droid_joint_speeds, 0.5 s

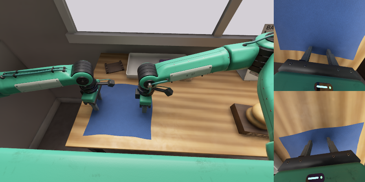R joints 92 22 -105 119 -95 76 9, 427 -22 25, 0 0 -100, -100 4 0, 52. L joints 74 54 -86 129 78 -89 -17, 430 213 25, -1 0 -100, -100 3 1, 52. Torso joints 553. Base. Camera 130 4 535, 60 3 -80, 4 -100 0

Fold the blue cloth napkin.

[-0.03, -0.01, -0.02, -0.01, -0.04, -0.02, 0.00, 0.53, -0.04, 0.00, -0.01, -0.01, -0.04, 0.02, 0.00, 0.53, 0.000, 0.000, 0.000, 0.000]
